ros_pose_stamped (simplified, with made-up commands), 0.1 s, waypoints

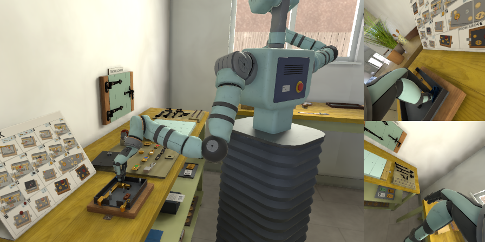R 365 -424 415, 0 0 -100, 100 0 0, 81, tips 13 -10 103, 18 89 104, 3 90 105. L 140 627 38, -2 6 -100, 47 -88 -6, 0, tips 12 -32 105, 14 -44 106, 5 -36 55. Base. Camera -632 953 478, 77 -59 -27, -60 -80 2
right_pose: {position: {x: 0.3654, y: -0.4243, z: 0.4154}, orientation: {x: -0.707, y: -0.707, z: 0.000, w: 0.002}}
right_gripper: {position: 0.0806}
right_thumb: {thumb_x: 0.0126, thumb_y: -0.0103, thumb_z: 0.1033}
right_index: {index_x: 0.0178, index_y: 0.0890, index_z: 0.1043}
right_middle: {middle_x: 0.0034, middle_y: 0.0896, middle_z: 0.1053}
left_pose: {position: {x: 0.1404, y: 0.6266, z: 0.0379}, orientation: {x: -0.970, y: -0.240, z: 0.004, w: 0.032}}
left_gripper: {position: 0.0000}
left_thumb: {thumb_x: 0.0122, thumb_y: -0.0320, thumb_z: 0.1049}
left_index: {index_x: 0.0139, index_y: -0.0440, index_z: 0.1057}
left_middle: {middle_x: 0.0054, middle_y: -0.0363, middle_z: 0.0550}
base: {forward: 0.0000, left: 0.0000, turn_left: 0.000}

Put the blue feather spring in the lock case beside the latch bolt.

right_pose: {position: {x: 0.3656, y: -0.4242, z: 0.4155}, orientation: {x: -0.707, y: -0.707, z: 0.000, w: 0.001}}
left_pose: {position: {x: 0.1404, y: 0.6260, z: 0.0365}, orientation: {x: -0.971, y: -0.238, z: 0.010, w: 0.033}}
left_gripper: {position: 0.0003}
left_thumb: {thumb_x: 0.0122, thumb_y: -0.0290, thumb_z: 0.1049}
left_index: {index_x: 0.0128, index_y: -0.0480, index_z: 0.1057}
left_middle: {middle_x: 0.0054, middle_y: -0.0358, middle_z: 0.0548}
